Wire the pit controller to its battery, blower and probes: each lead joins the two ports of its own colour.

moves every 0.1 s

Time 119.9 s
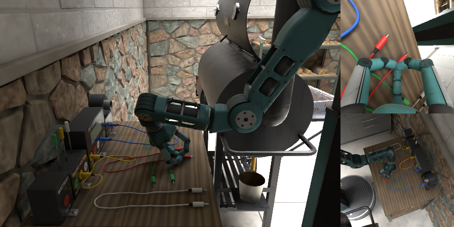C522 R507616442558581505549471418000t500490637i504502634m491505637e548568418

hold
R500496500i475486471
R500487500500501500500t500525477
R490476499499506501500t500524478i476486473m528484467
R475467498498513502500t500521482i479488479m525485473
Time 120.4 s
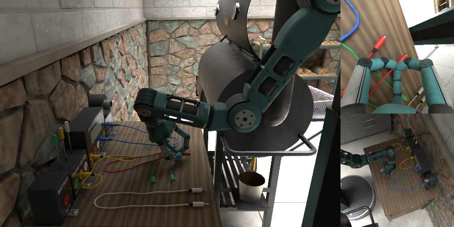C522 R506611442558582503546470416000t500490637i504502634m491505638e546567419

R461469494496521504500t500519484i481489482m523486476
R453481489494527505500i481489481
R453493484492530506500t500521482i480488479m525486473
R457498481490530506500t500523479i477487475m527484469
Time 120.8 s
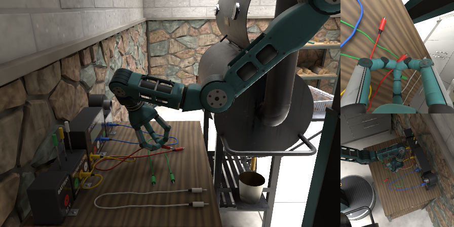C522 R488603437549584477517465408000t500490638i504502634m491505638e528553423

R463499479489531505500t500524477i475486471m529483465
R468498478489531504500t500525475i475485469m530483463
R472498477489531503500
R474499477488531502500
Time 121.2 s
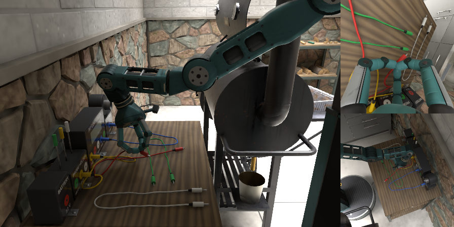C522 R474602426527580447479451415000t500490638i504502634m491505638e518540429

R476499476488531501500
R479499476488531500500
R481499475489531499500t500524477i476486471m529483465
R484499475489531497500i475486471
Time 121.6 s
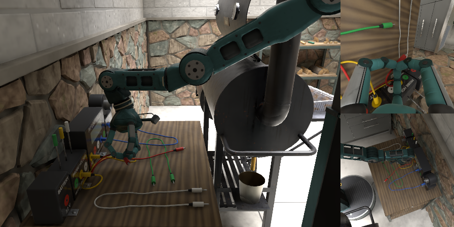C522 R464601416499569428447439442000t500490638i504502634m491505638e518538431

R485499475489531496500t500525476i474485469m530483463
R487499475489532496500
R488500475490532495500
R490500475490531494500
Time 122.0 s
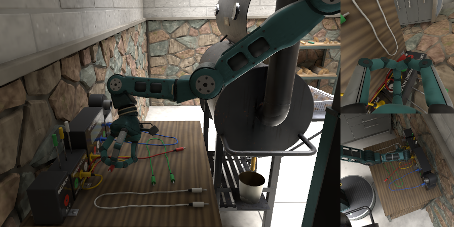C522 R457601405469559426425437481000t500490638i504502635m491505638e525549429

R490501475491531493500t500524477i475486471m529483465
R492502475492531493500t500525477
R493503475493531492500t500526475i474485468m530483462
R493503476494531491500
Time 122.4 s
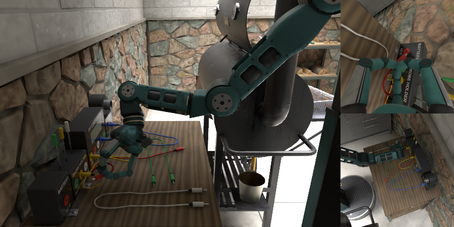C522 R453601395445556439419445523000t500490638i504502635m491505638e535559423

R494504477495532491500t500525477i475486471m529483465
R495505478496532490500t500522480i478487476m526485471
R495506480497531489500t500521482i479488478m525485473
R494506482499531489500
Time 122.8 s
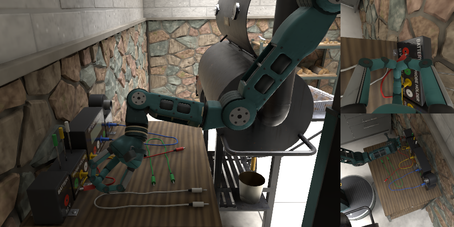C522 R450603386431563464431459560000t500490638i504502635m491505638e543565416

R494508483501531488500t500520482i480488479m524486474
R493509485502531487500
R492508489502527489500
R493506494502520491500t500521481i479488477m525485472
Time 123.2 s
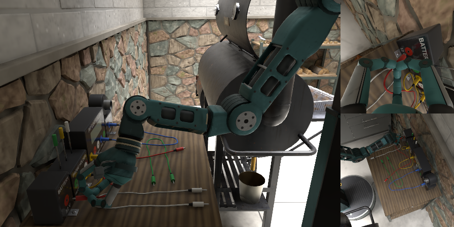C522 R447607381434575495456467583000t500490638i504502635m491505638e542564408

R495504498501512495500i479488478
R498501500500505498500t500520482i480488479m524486474
hold
R500499501500500500500
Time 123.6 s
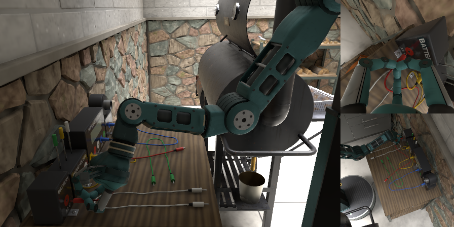C522 R446608381437578503464468587000t500490638i504502635m491505638e540563406

R500500500
hold
hold
hold
R500500500501500500500
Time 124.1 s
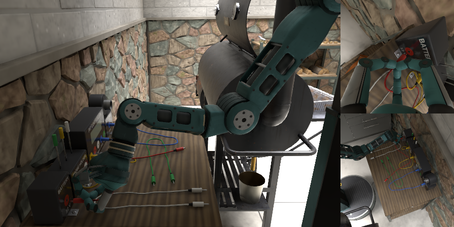C522 R446608381437578503464468587000t500490638i504502635m491505638e540563406

R498500500502501501500
R496500500
R495500500501501501500
R495500501
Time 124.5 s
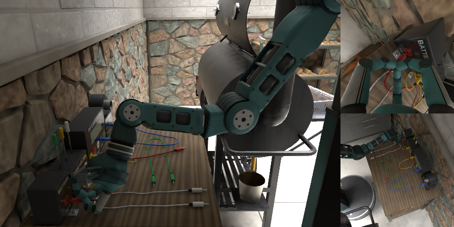C522 R444608381437577505465466587000t500490638i504502635m491505638e539562405

R494500500
R494499501
R493499501
R491499501t500522480i478487475m527485470
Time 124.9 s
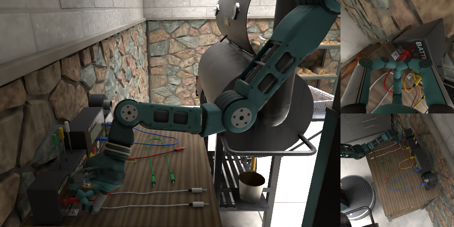C522 R443608381437577505465465587000t500490638i504502635m491505638e538561405

R490499500t500524477i476486471m528484466
R489499501t500526475i474485468m530483462
R487498501
R485497501
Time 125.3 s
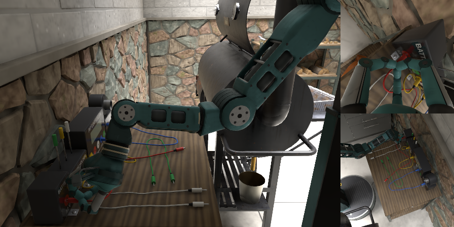C522 R442608381438578505465466587000t500490638i504502635m491505638e536559405

R483497501
R485498501
R482497501
R480497501
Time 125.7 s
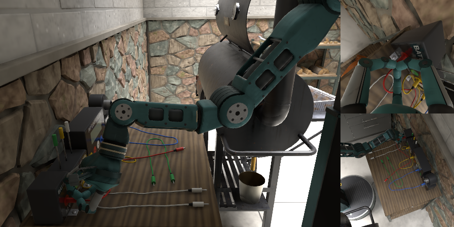C522 R441608381438578505464466587000t500490638i504502635m491505638e534558405

R496503500500500500500
hold
hold
hold
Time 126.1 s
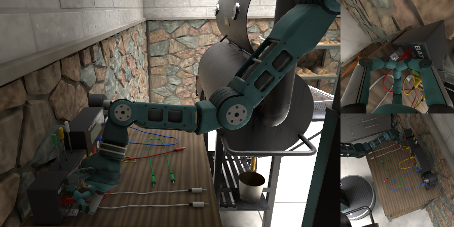C522 R441608380439579505464466587000t500490638i504502635m491505638e535559405

hold
hold
R497501500
R499501500
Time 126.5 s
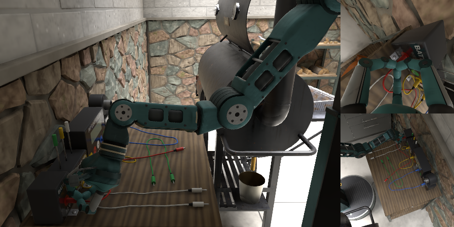C522 R441608381438578505464466587000t500490638i504502635m491505638e535559405

hold
hold
R500500500
hold
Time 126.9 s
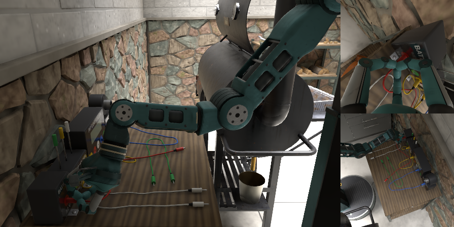C522 R441608381438578505465466587000t500490638i504502635m491505638e535559405

hold
hold
R500500500
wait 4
R500501500t500523478i477487473m527484467
R500502500t500511488i489494488m515491483
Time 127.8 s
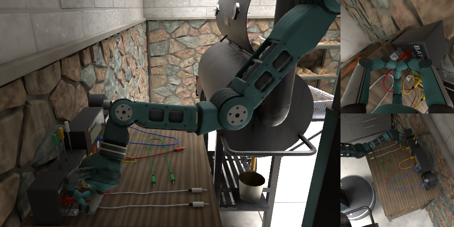C522 R441608381438578505464466587000t500490638i504502635m491505638e535559405

Rt500497497i505503499m500500495
R500502500t500493499i510506502m494503498
Rm493504499
Rt500495501i508505503
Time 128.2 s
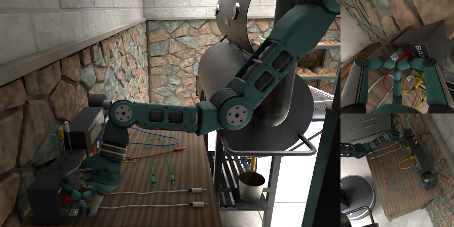C522 R441609380438578505464466587011t500485636i510506635m487507636e535559405

Ri506504503m497501501
R500500500i502501501
Rm501500500
hold
R501498500500496501500
